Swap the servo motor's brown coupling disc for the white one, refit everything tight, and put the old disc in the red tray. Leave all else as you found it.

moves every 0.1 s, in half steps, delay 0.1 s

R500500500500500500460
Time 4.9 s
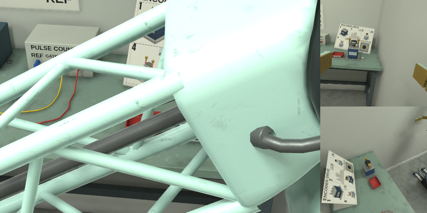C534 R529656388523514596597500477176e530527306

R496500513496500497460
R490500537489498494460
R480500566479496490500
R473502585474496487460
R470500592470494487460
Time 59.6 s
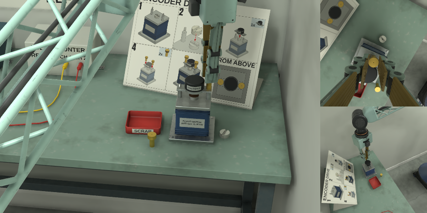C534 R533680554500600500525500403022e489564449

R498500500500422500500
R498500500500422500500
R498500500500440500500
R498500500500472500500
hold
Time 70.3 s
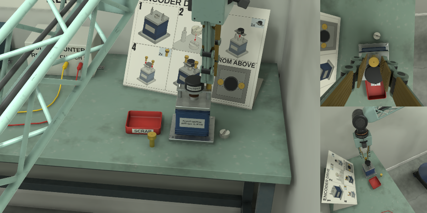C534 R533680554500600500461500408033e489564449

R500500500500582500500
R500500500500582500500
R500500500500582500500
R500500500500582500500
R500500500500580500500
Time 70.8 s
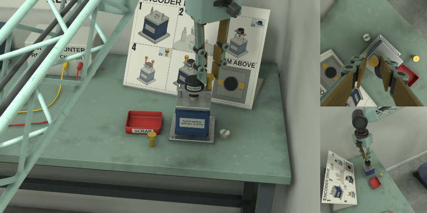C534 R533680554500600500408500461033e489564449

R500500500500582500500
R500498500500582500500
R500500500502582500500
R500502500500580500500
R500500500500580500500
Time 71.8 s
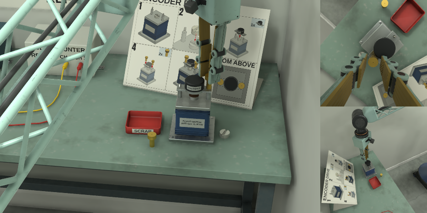C534 R533680555500600500458500591033e489564449

R500500500500580500500
R500500500500580500500
R500500500502582500500
R500500500502582500500
R500500500500582500500
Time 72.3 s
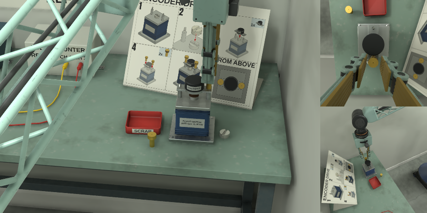C534 R533680555500600500533500595033e489564449

R500502500500582500500
R500502500500582500500
R500498498500580500500
R500500500500580500500
R500500500500576500500
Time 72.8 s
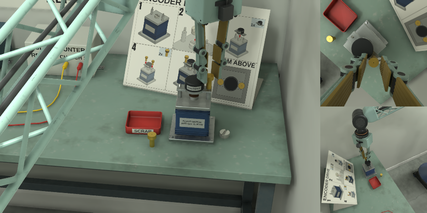C534 R533680554500600500589500545033e489564449

R500500500500548500500
hold
R500500500500502500500
hold
hold
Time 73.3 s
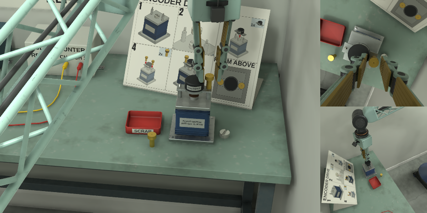C534 R533680554500600500599500510033e489564449

R500502500500496500467
R500502500500488500500
R500500500500460500500
R500500500500432500500
R500500500500420500500
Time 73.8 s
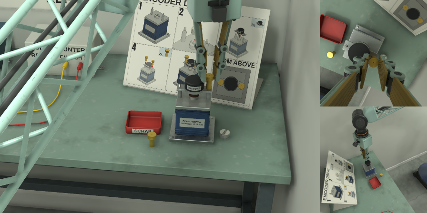C534 R533680554500600500597500524023e489564449

R500500500500418500500
R500500500500418500500
R500498500500418500500
R500500500500418500500
R500500500500418500500
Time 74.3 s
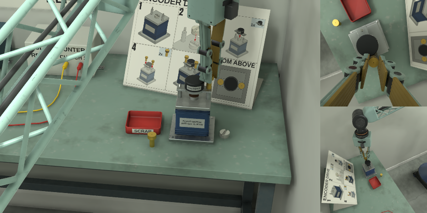C534 R533680554500600500554500584022e489564449

R500500500500418500500
R500500502500420500500
R500500502500420500500
R500500502500418500500
R500500502500418500500
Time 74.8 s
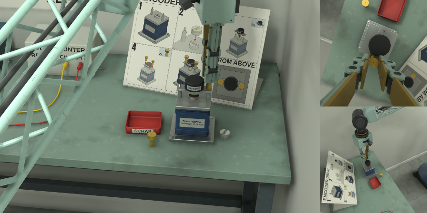C534 R533680554500600500473500596022e489564449

R500500502500418500500
R500500502500418500500
R500500502500418500500
R500500502500418500500
R500500502500418500500
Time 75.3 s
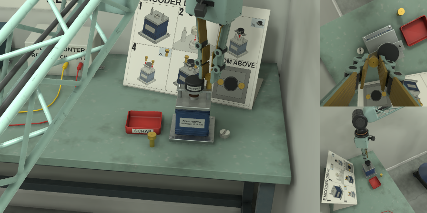C534 R533680554500600500418500557022e489564449

R500500502500420500500
R500500502500420500500
R500500502500418500500
R500500502500418500500
R500500502500418500500
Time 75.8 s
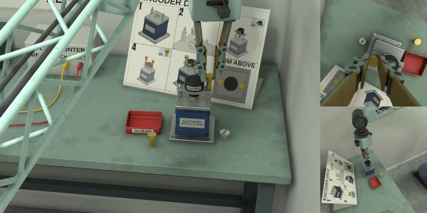C534 R533680554500600500401500484022e489564449

R500500502500418500500
R500500502500418500500
R498500502500418500500
R498500502500418500500
R500500502500418500500
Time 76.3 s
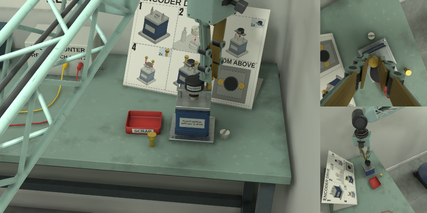C534 R533680554500600500447500415022e489564449

R500500502500418500500
R500500502502418500500
R498500502500420500500
R498500502500418500500
R498500502500418500500
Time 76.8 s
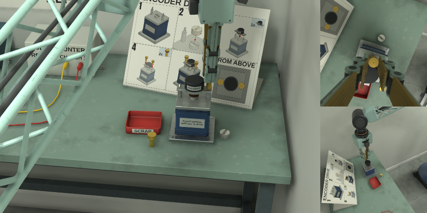C534 R533680554500600500521500402022e489564449

R500500500500418500500
R500500500500418502500
R500498500500424502500
R498500502500454500500
R498500500502484500500
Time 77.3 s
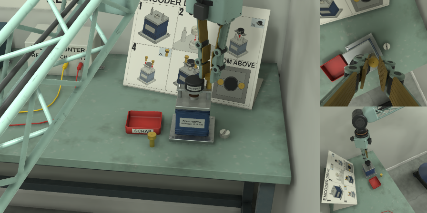C534 R533680554500600500578500437022e489565449

hold
hold
hold
hold
R500500500500504500510
R500500500500512500500
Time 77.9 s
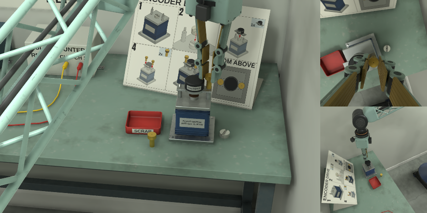C534 R533680554500600500582500443022e489563449

R500500500500538502500
R500500500500566502500
R500500500500580500500
R500498500500582500500
R500498500500582500500
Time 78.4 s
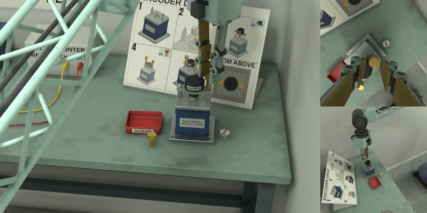C534 R533680554500600500551500414032e489564449

R500500500500582500500
R500500500500582500500
R500500500500582500500
R500502500500582500500
R500500500500582500500
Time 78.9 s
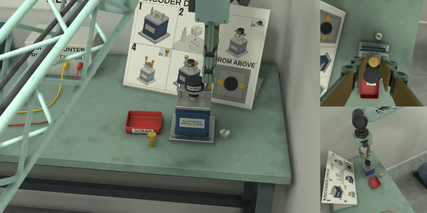C534 R533680554500600500476500403032e489564449

R500500500500580500500
R500500500500580500500
R500500500500582500500
R500500500500582500500
R500500500500582500500
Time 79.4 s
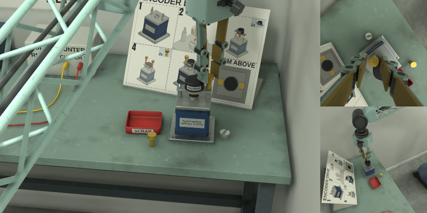C534 R533680554500600500415500447032e489564449

R500500500500582500500
R500500500500580500500
R500500500500580500500
R500500500500582500500
R500500500500582500500
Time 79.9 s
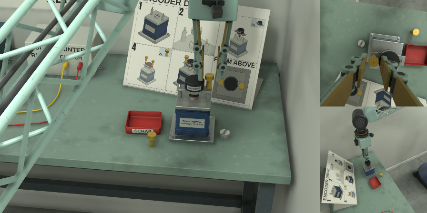C534 R533680554500600500402500520032e489564449

R500500500500582500500
R500502500500582500500
R500500500500580500500
R500500500500580500500
R500500500500582500500
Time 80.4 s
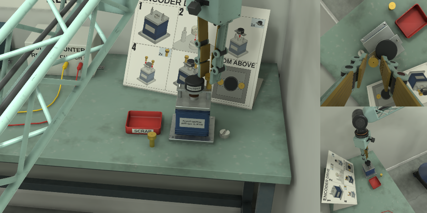C534 R533680554500600500444500583032e489564449

R500500500502582500500
R500498500502582500500
R500498500500582500500
R500502500500582502500
R500502500500580500500
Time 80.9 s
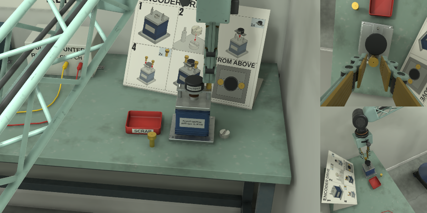C534 R533679554500600500518500598032e489563449

R500498500500580500500
R500498502500582500500
R500502500500582500500
R500500500500580500500
R500498500500580500500
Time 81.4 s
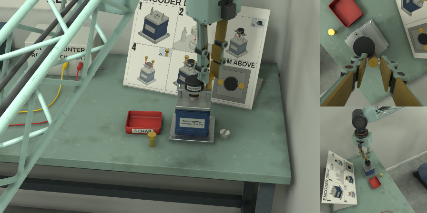C534 R533680554500600500581500558032e489564449

R500500500500576500500
R500500500500548500500
R500500500
R500502500500502500500
R500500500
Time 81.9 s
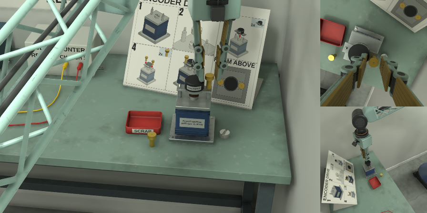C534 R533680555500600500599500511032e489564449

hold
hold
hold
R500500500500496500468
R500500500500488500500
R500500500500462500500
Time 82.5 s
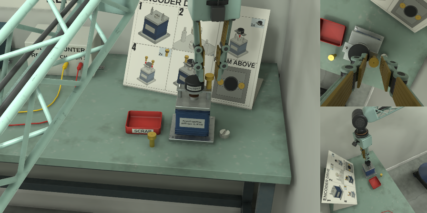C534 R533680555500600500599500512032e489564449

R500500500500434500500
R500500500500420500500
R500500500500418500500
R500500500500418500500
R500500500500418500500
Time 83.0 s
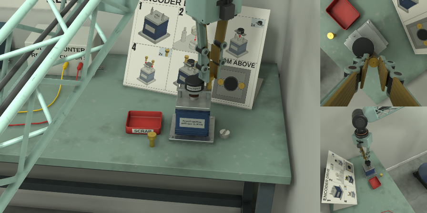C534 R533680554500600500577500564022e489564449

R500500500500418500500
R500500500500418500500
R500500500500418500500
R500500500500420500500
R500500500500420500500
